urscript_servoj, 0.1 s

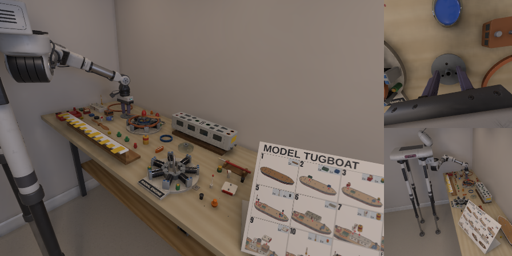R joints -63 94 116 81 81 65 -19, 759 255 30, 0 -1 -100, -8 100 -1, 40. Torso joints 670. Base. Camera 40 -805 501, 75 52 -41, 60 -80 8
servoj([-1.1038, 1.6376, 2.0189, 1.4085, 1.4090, 1.1356, -0.3362])
rq_move(163)
set_torso([0.670])
set_base([0.000, 0.000, 0.0000])

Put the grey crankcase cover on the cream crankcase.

servoj([-1.0979, 1.6224, 2.0293, 1.3973, 1.4191, 1.1227, -0.3356])
